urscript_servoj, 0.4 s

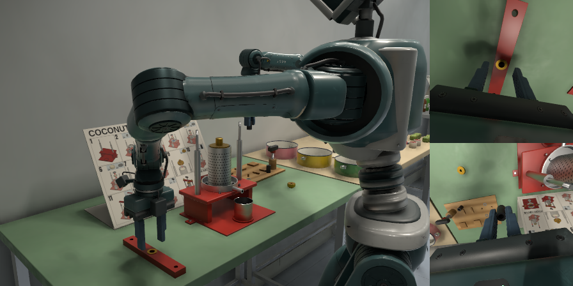R joints 97 64 -88 120 -84 95 -108, 386 -262 253, 1 0 -100, 27 96 0, 17. L joints 93 46 -123 99 -93 59 33, 446 247 48, 0 0 -100, -35 -94 0, 46. Torso joints 436. Base. Camera -38 929 485, 41 -88 -24, -91 -42 0
servoj([1.6945, 1.1159, -1.5418, 2.0922, -1.4597, 1.6651, -1.8899]) # right
rq_move(216) # right
servoj([1.6257, 0.8065, -2.1537, 1.7359, -1.6279, 1.0253, 0.5791]) # left
rq_move(148) # left
set_torso([0.436])
set_base([0.000, 0.000, 0.0000])

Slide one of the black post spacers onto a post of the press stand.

servoj([1.8155, 0.8695, -1.4566, 2.0312, -1.2937, 1.7653, -1.8462]) # right
rq_move(232) # right
servoj([1.6197, 0.8034, -2.1550, 1.7311, -1.6305, 1.0200, 0.5795]) # left
set_torso([0.438])
set_base([0.000, 0.000, -0.0001])
